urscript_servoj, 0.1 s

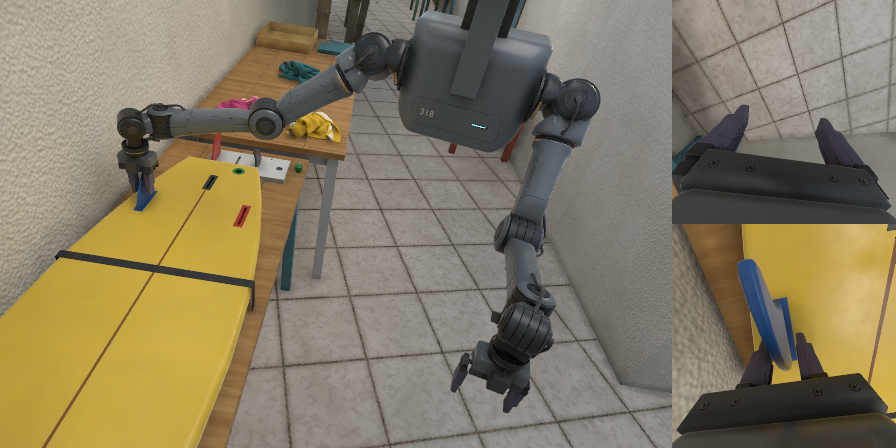R joints 26 43 54 40 -18 -89 -62, 334 -809 99, 0 0 -100, -26 97 0, 34. L joints 32 -3 2 73 -13 -105 12, 599 220 122, 0 0 -100, 0 100 0, 94. Torso joints 499. Base. Camera 1146 6 855, -76 -19 -61, -34 93 13
servoj([0.4589, 0.7531, 0.9388, 0.7004, -0.3105, -1.5546, -1.0734]) # right
rq_move(163) # right
servoj([0.5503, -0.0455, 0.0352, 1.2744, -0.2258, -1.8301, 0.2123]) # left
rq_move(0) # left
set_torso([0.499])
set_base([0.000, 0.000, 0.0000])

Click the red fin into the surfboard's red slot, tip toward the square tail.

servoj([0.4588, 0.7507, 0.9374, 0.7018, -0.3100, -1.5540, -1.0720]) # right
